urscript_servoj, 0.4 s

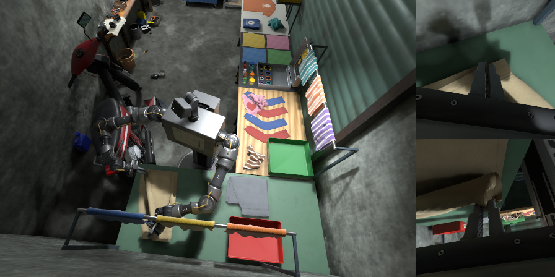R joints 63 61 -73 112 -68 27 27, 377 -252 900, -30 66 -69, -91 -41 0, 10. L joints 76 7 -96 68 -38 -39 -61, 721 -2 862, 69 -18 -70, -26 -97 0, 4. Torso joints 734. Base. Camera 635 336 2278, -45 -18 -88, -41 91 2
servoj([1.0967, 1.0615, -1.2800, 1.9489, -1.1936, 0.4769, 0.4660]) # right
rq_move(231) # right
servoj([1.3236, 0.1144, -1.6819, 1.1941, -0.6663, -0.6855, -1.0619]) # left
rq_move(245) # left
set_torso([0.734])
set_base([0.000, 0.000, 0.0000])

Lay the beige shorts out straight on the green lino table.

servoj([1.0358, 1.0824, -1.3728, 1.7719, -1.1241, 0.5141, 0.2782]) # right
rq_move(242) # right
servoj([1.2990, 0.0244, -1.6908, 1.0204, -0.6598, -0.5942, -1.1159]) # left
rq_move(251) # left
set_base([0.000, 0.000, -0.0003])
